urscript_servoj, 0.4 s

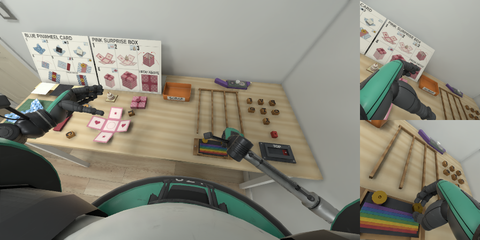R joints 1 44 -44 123 -6 -76 74, 351 -169 45, 1 0 -100, 96 -28 1, 17, tips 14 31 123, 24 62 125, 6 63 125, -10 43 56, -22 42 51. L joints -32 14 43 130 91 -57 21, 349 322 285, 43 -84 -33, -90 -44 -3, 96, tips 15 12 123, 21 -106 124, 4 -106 125, -13 -107 122, -28 -104 102. Torso joints 373. Base. Camera 80 10 618, 55 6 -84, 12 -99 0
servoj([0.0090, 0.7598, -0.7652, 2.1423, -0.1118, -1.3297, 1.2845]) # right
rq_move(210) # right
set_thumb([0.014, 0.031, 0.123]) # right
set_index([0.024, 0.062, 0.125]) # right
set_middle([0.006, 0.063, 0.125]) # right
set_ring([-0.010, 0.043, 0.056]) # right
set_little([-0.022, 0.042, 0.051]) # right
servoj([-0.5576, 0.2361, 0.7493, 2.2730, 1.5826, -0.9882, 0.3597]) # left
rq_move(0) # left
set_thumb([0.015, 0.012, 0.123]) # left
set_index([0.021, -0.106, 0.124]) # left
set_middle([0.004, -0.106, 0.125]) # left
set_ring([-0.013, -0.107, 0.122]) # left
set_little([-0.028, -0.104, 0.102]) # left
set_torso([0.373])
set_base([0.000, 0.000, 0.0000])

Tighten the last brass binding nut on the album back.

servoj([0.0076, 0.6536, -0.7538, 2.1083, -0.1872, -1.4773, 1.3790]) # right
rq_move(251) # right
set_thumb([0.018, 0.058, 0.112]) # right
set_index([0.021, 0.048, 0.120]) # right
set_middle([0.005, 0.049, 0.118]) # right
set_ring([-0.010, 0.044, 0.056]) # right
set_base([0.000, 0.000, 0.0003])
